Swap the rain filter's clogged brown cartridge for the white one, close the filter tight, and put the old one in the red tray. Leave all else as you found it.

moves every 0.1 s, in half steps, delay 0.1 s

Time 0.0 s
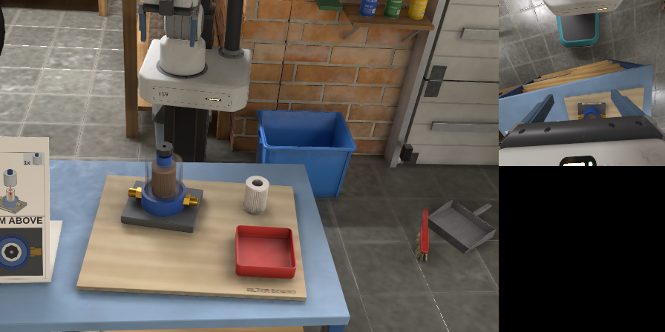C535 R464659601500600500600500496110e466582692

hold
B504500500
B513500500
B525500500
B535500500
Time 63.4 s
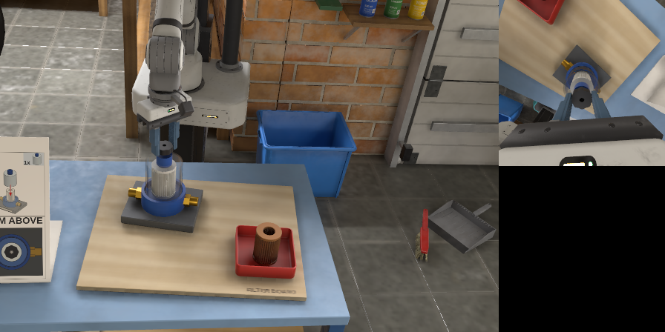C535 R470692530500600500408500462039e467596616

hold
hold
R500498500500492500500
R500498500500450500500
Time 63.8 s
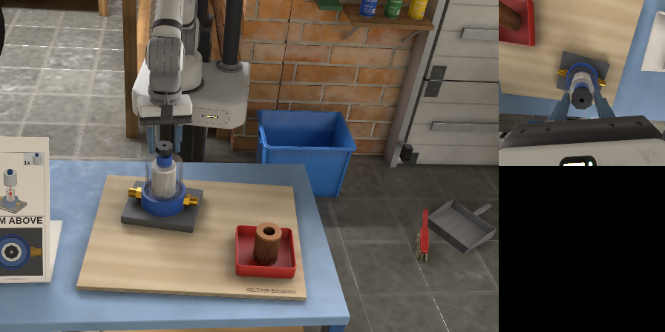C535 R470692530500600500403500475046e467596616

R500500500500404500500
R500500500500378500500
R500500500500372500500
R500498500500372500500
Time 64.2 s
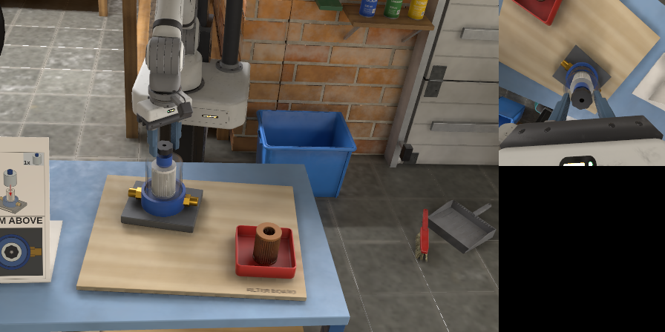C535 R470692530500600500448500415046e467596616

R500500500500372500500
R500500500500372500500
R500500500500372500500
R500498500500372500500
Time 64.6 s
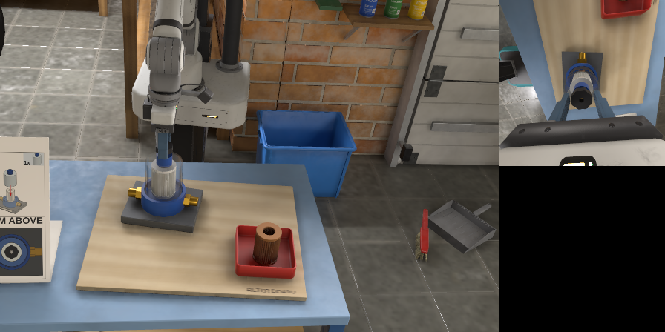C535 R470692530500600500523500403046e467596616

R500498500500372500500
R500500500500370500500
R499500503500370500500
R499500503500372500500
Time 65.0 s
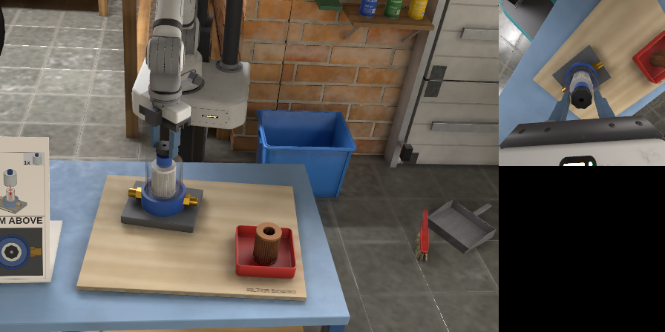C535 R470692530500600500591500458046e467596616

R500500500500372500500
R500500500500372500500
R500500500500372500500
R500498500498372501500
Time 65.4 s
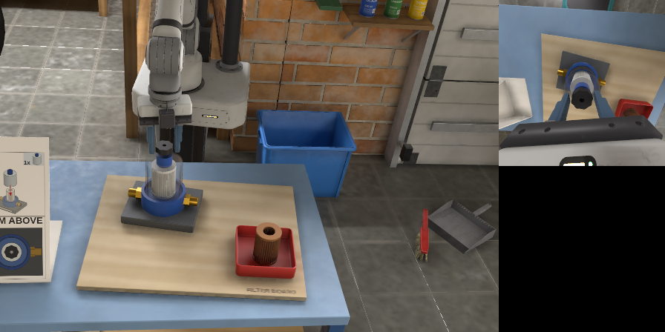C535 R470692530500600500589500545046e467596616

R500500500498372501500
R500500500500372500500
R500500500501380502500
R500500500500422500500
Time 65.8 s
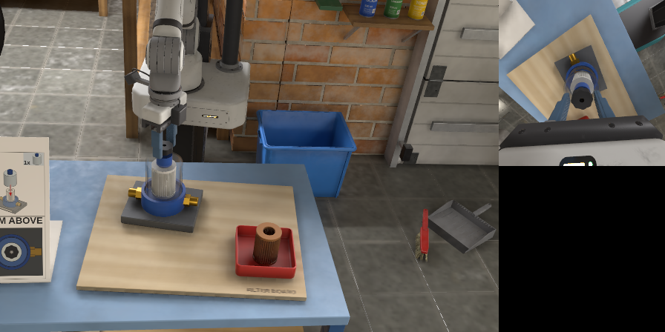C535 R470692530500600500521500598046e467596616

R500500500500468500500
R498498501500494500500
hold
hold
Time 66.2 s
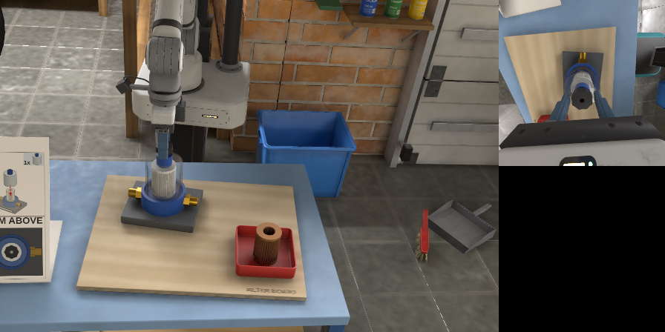C535 R470692530500600500497500600046e467596616

R500500500500500500460
R500500500500500500460
R500500500500500500460
hold
R500500500498500501462
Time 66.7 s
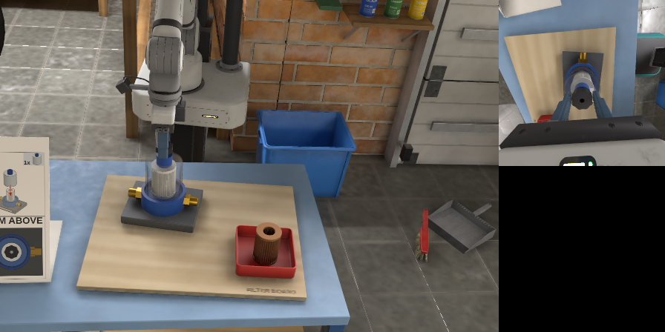C535 R470692530500600500497500600037e467596616

hold
R500500500500528500500
R500500500500576500500
R500500500500612500500
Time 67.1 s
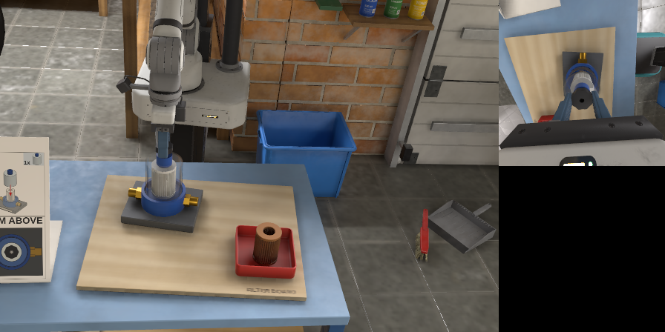C535 R470692530500600500510500600036e467596616

R502500499499626498500
R502500499499628498500
R502500499500628500500
R500500500500628500500
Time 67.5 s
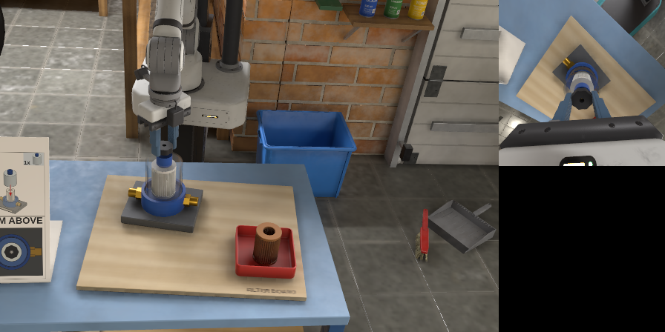C535 R470692530500600500582500557036e467596616

R500500500499628498500
R500500500500628500500
R499500498500630500500
R499500498499630498500
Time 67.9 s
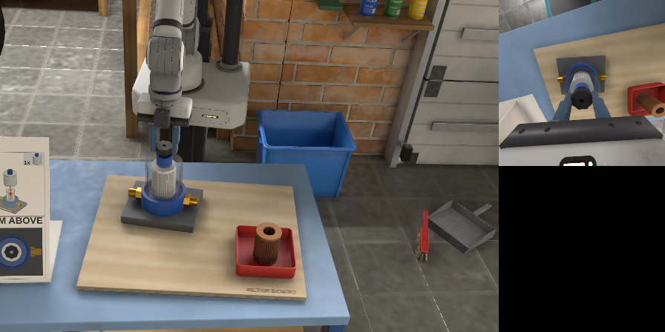C535 R470692530500600501592500460036e467596616

R499500498500628500500
R499500498500628500500
R499500498499628498500
R500500500499628498500
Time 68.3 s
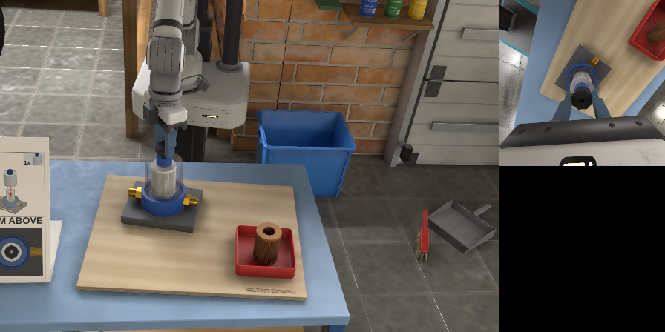C535 R470692530500600501526501404036e467596616

R498500501500628500500
R498500501500630500500
R498500501500630500500
R498500501500628500500
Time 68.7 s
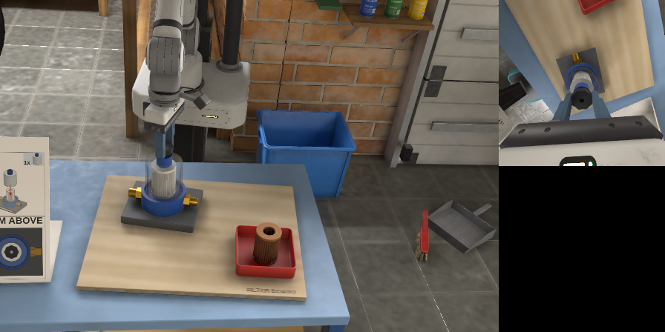C535 R470692530500600500450500413036e467596616

R498500501500628500500
R498500501500602500510
R500500500500554500500
hold
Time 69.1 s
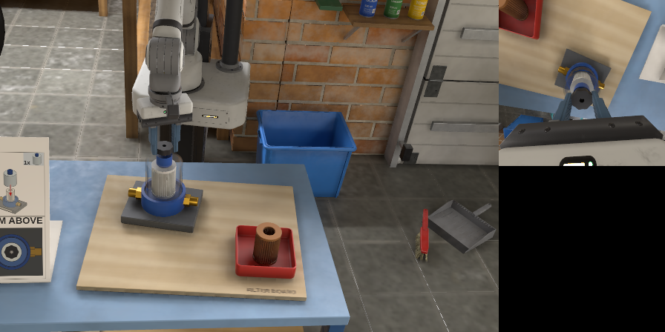C535 R470692530500600500404500473037e467596616

hold
hold
hold
R500498500500474500500
R501498502500426500500
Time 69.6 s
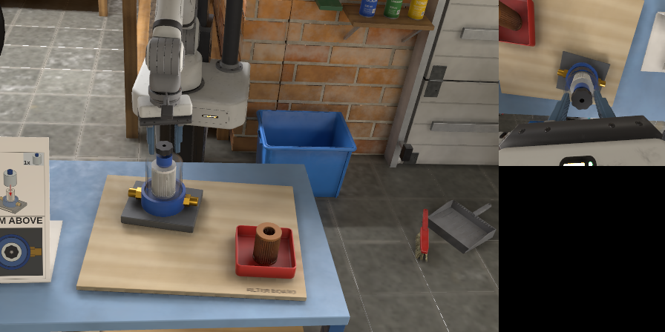C535 R470692530500600500403500474046e467596616

R499500503500388500500
R498500501500374500500
R500500500500372500500
R500500500500372500500
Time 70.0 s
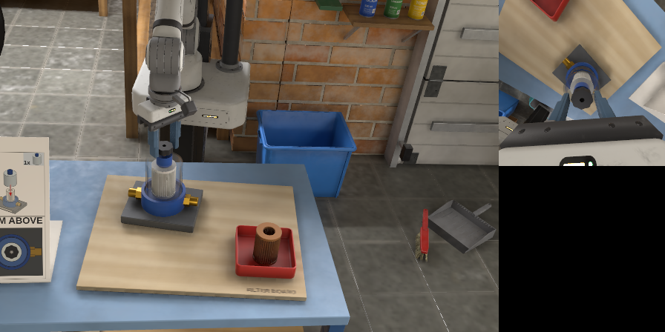C535 R470692530500600500448500415046e467596616

R500500500500372500500
R500498500500372500500
R500498500500370500500
R500500500500370500500
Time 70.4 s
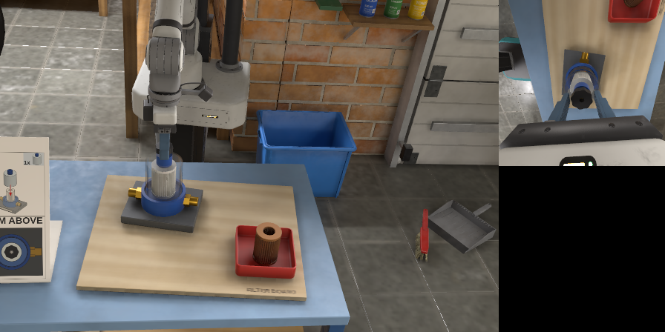C535 R470692530500600500534500406046e467596616

R500500500500372500500
R500500500500372500500
R500498500500372500500
R500500500500372500500
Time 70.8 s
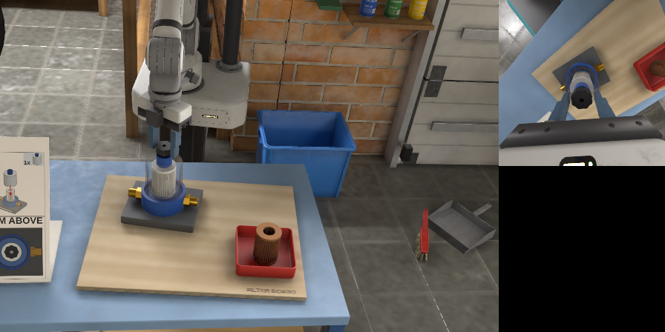C535 R470692530500600500595500469046e467596616

R500500500500372500500
R500500500500372500500
R501498502498372501500
R500500500498372501500
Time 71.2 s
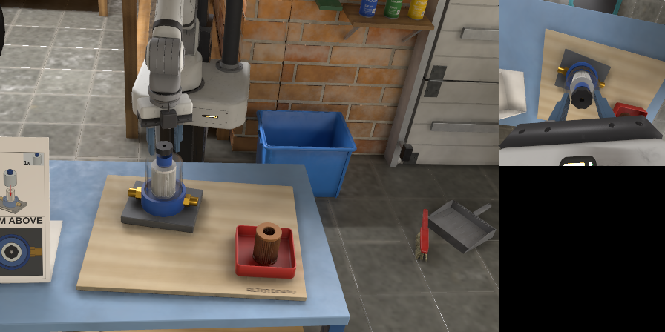C535 R470692530500600500584500554046e467596616

R500500500500372500500
R500500500501372502500
R498500501500372500500
R501498502498372501500
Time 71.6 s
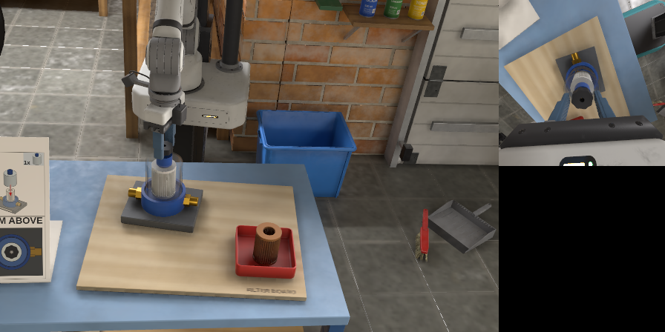C535 R470692530500600500510500600046e467596616

R500500500500398500500
R500500500500446500500
R500500500500484500500
hold
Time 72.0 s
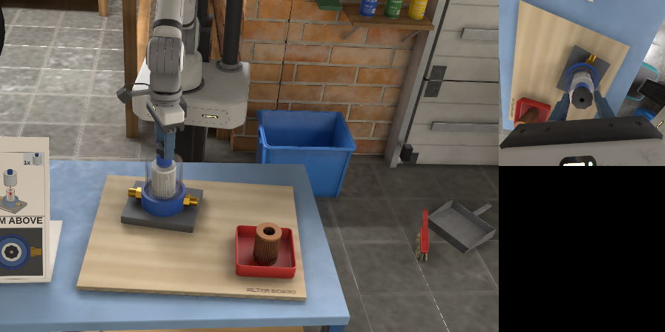C535 R470692530500600500454500589046e467596616

hold
R500500500500500500460
R500500500500500500460
R500500500500500500460
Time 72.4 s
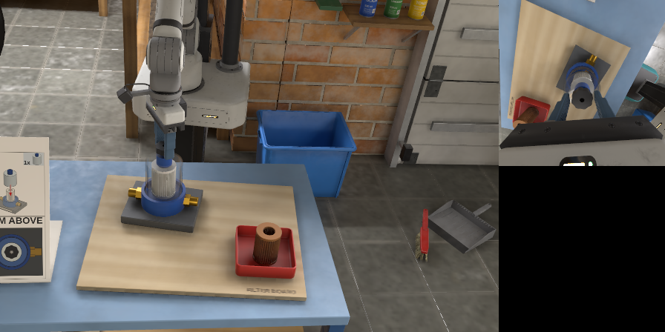C535 R470692530500600500454500589046e467596616

R500500500500500500460
R500500500500500500463
hold
R500500500500508500500
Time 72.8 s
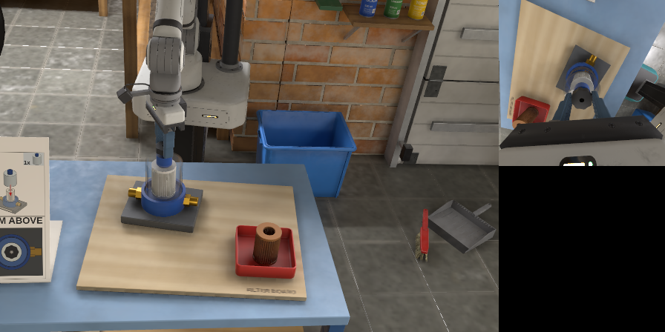C535 R470692530500600500454500589036e467596616

R500500500500550500500
R500498500500596500500
R500498500500622500500
R500500500500628500500
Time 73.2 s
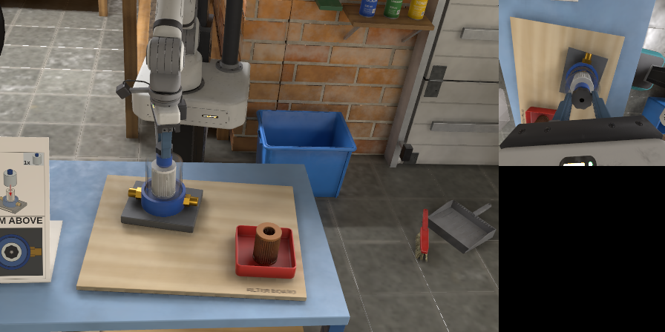C535 R470692530500600500495500600036e467596616

R500500500500630500500
R500500500499628498500
R500500500499628498500
R500500500500628500500
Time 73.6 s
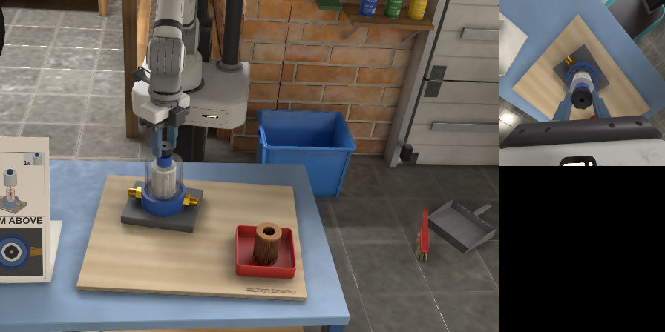C535 R470692530500600500575500566036e467596616

R500500500500630500500
R500500500499628498500
R500500500499628498500
R500500500499628498500
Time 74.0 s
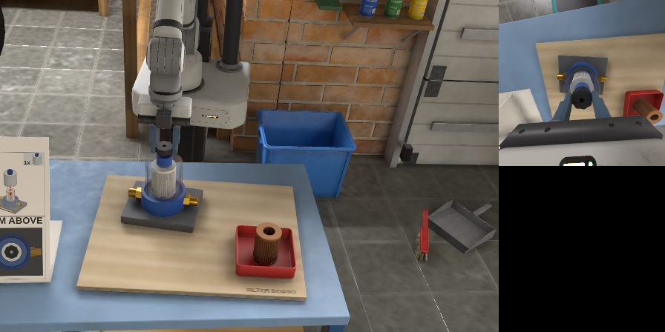C535 R470692530499600500598501482036e467596616

R500500500499630498500
R500500500499630498500
R500500500499628498500
R500500500499628498500
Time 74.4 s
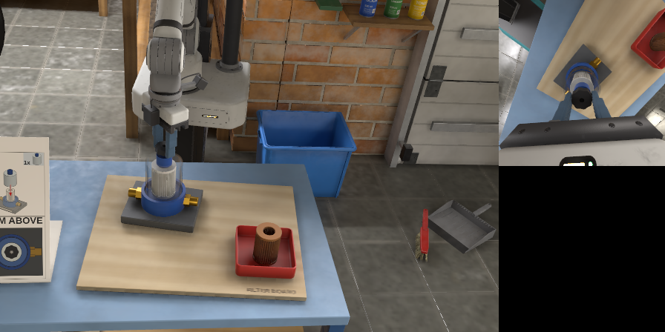C535 R470692530500600501547501412036e467596615

R500500500499628498500
R500498500499628498500
R500498500499628498500
R500498500499630498500
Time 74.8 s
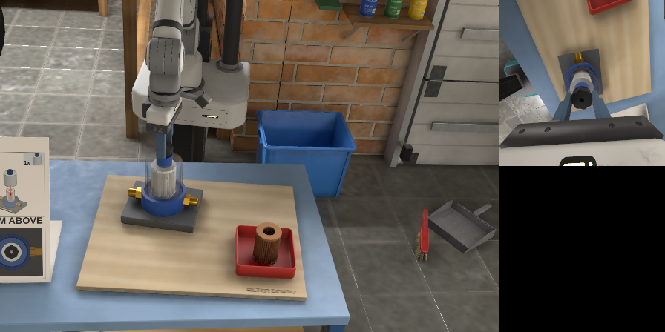C535 R470692530500600501450501413036e467596615

R500498500500630500500
R500498500500620500510
R500498500500578500500
R500498500500532500500
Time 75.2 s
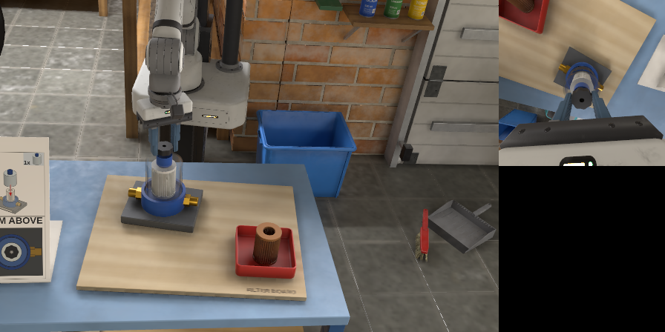C535 R470692530500600500405500470038e467596616

R500500500
R500500500500492500500
R500500500498450501500
R500500500498404501500
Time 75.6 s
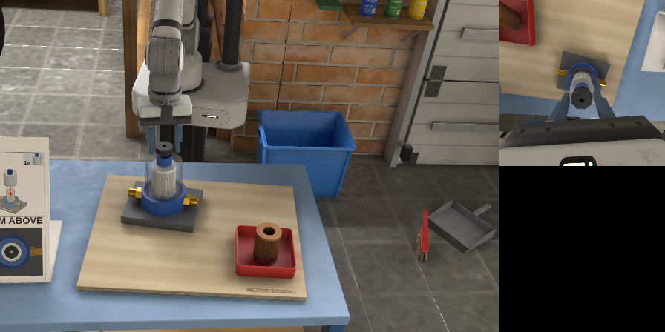C535 R470692530500600500404500471046e467596616

R501500502500378500500
R501500502500372500500
R500500500500370500500
R500500500500372500500
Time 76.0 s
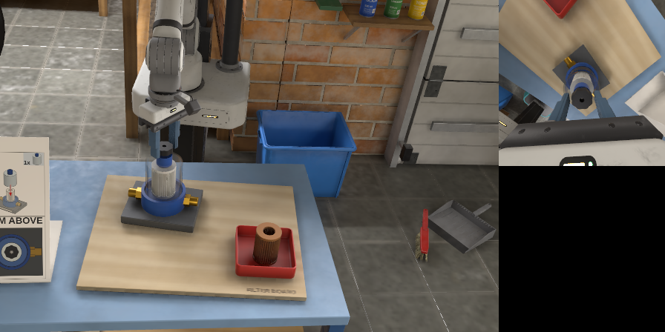C535 R470692530500600500468500405046e467596616

R500500500501372502500
R500500500500372500500
R500498500500372500500
R498498501500372500500
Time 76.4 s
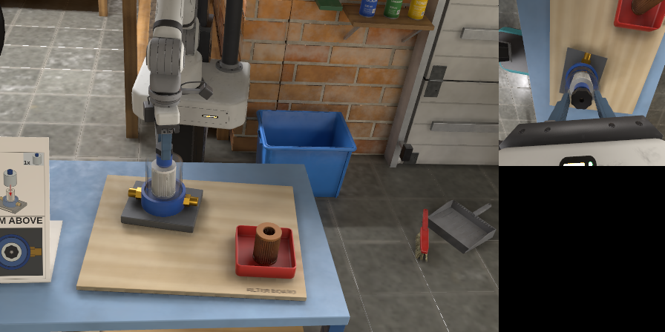C535 R470692530500600500544500410046e467596616

R500500500500372500500
R500500500500372500500
R500500500498372501500
R500500500498370501500
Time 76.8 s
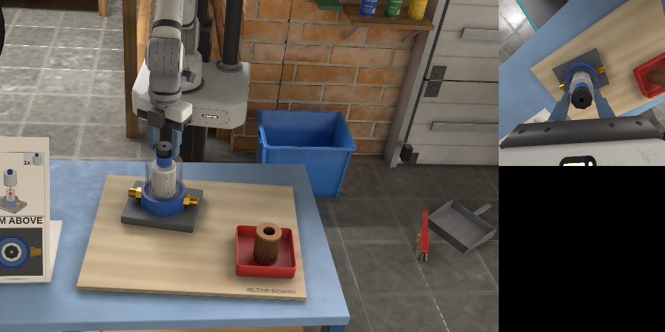C535 R470692530500600500598500479046e467596616

R501498502500370500500
R500500500501372502500
R498500501501372502500
R500500500498372501500
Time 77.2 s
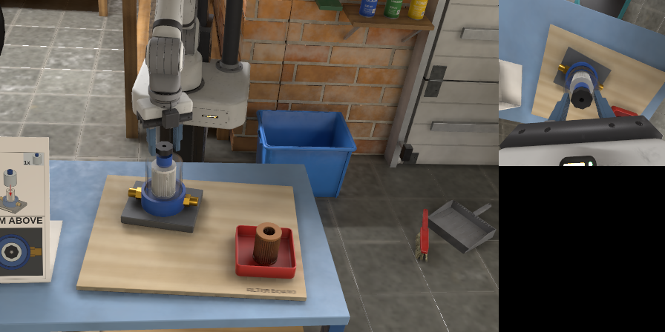C535 R470692530500600500577500564046e467596616

R500498500500372500500
R500500500500372500500
R500500500500372500500
R500500500498380501500
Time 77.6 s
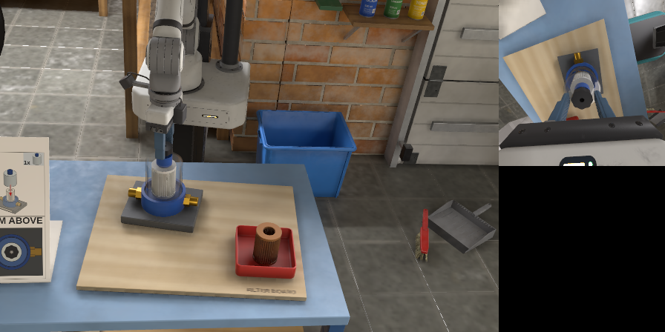C535 R470692530500600500498500600046e467596616

R500498500498422501500
R501500502500468500500
hold
R498500501500500500500
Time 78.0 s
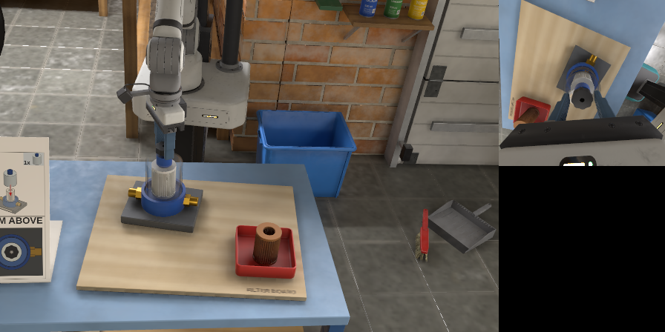C535 R470692530500600500454500589046e467596616

hold
R500498500500500500460
R500500500500500500460
R500500500500500500460
R500500500500500500460
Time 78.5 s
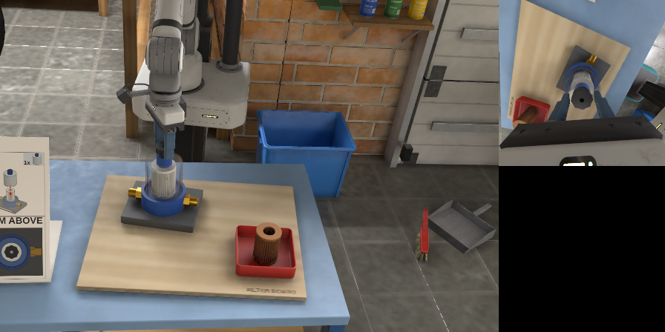C535 R470692530500600500454500589039e467596616

R500498500500500500463
hold
R500498500500524500500
R500500500500568500500
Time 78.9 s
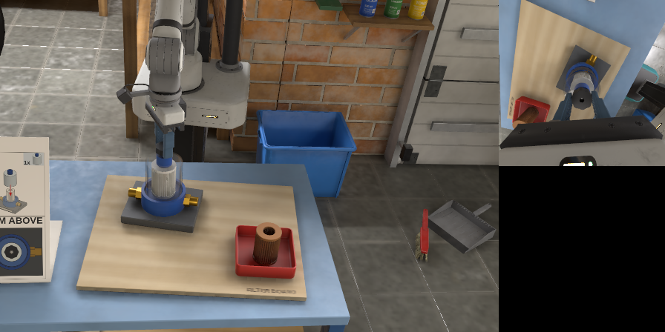C535 R470692530500600500454500589036e467596616

R500500500500604500500
R500500500500616500500
R500500500500616500500
R500500500500616500500
